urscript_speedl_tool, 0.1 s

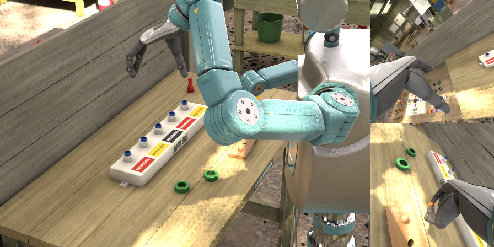R 107 1043 1760, 0 100 0, -98 0 -22, 3, tips 18 33 106, 18 58 108, 6 44 67. L -74 557 1254, 0 100 0, 99 0 -16, 96, tips 15 12 123, 21 -106 124, 4 -106 125. Base. Camera 1087, -1 48 87, 100 2 0

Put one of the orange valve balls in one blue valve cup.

speedl(in_tool([0.029, 0.240, -0.039, 0.00, 0.00, 0.00]), a=5) # right
rq_move(254) # right
set_thumb([0.009, -0.004, 0.003]) # right
set_index([0.000, 0.000, 0.000]) # right
set_middle([0.000, 0.000, -0.018]) # right
speedl(in_tool([0.000, 0.000, 0.000, 0.00, 0.00, 0.00]), a=5) # left
rq_move(0) # left
set_thumb([0.000, 0.000, 0.000]) # left
set_index([0.000, 0.000, 0.000]) # left
set_middle([0.000, 0.000, 0.000]) # left
set_base([0.000, 0.000, 0.00])
